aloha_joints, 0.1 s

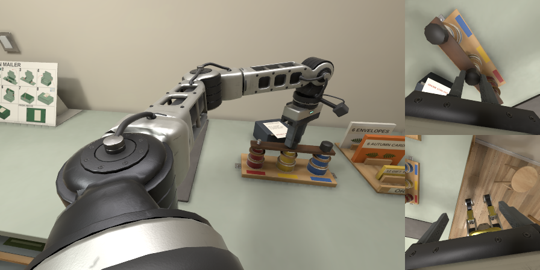R joints 130 6 -92 69 -53 105 -112, 398 15 381, 0 0 -100, 0 -100 0, 110. L joints 89 59 -84 71 -92 95 -67, 507 422 127, 0 0 -100, -98 -18 0, 31. Torso joints 357. Base. Head 69 33. Camera 73 83 451, 31 78 -54, 93 -36 0
[1.558, 1.021, -1.463, 1.244, -1.607, 1.659, -1.170, 0.28, 2.265, 0.105, -1.602, 1.208, -0.925, 1.840, -1.959, 1.00, 0.357, 0.000, 0.000, 0.000, 1.198, 0.570]

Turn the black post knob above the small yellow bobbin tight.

[1.553, 1.020, -1.455, 1.243, -1.610, 1.662, -1.659, 0.19, 2.265, 0.105, -1.602, 1.208, -0.925, 1.840, -1.959, 1.00, 0.357, 0.000, 0.000, 0.000, 1.197, 0.570]
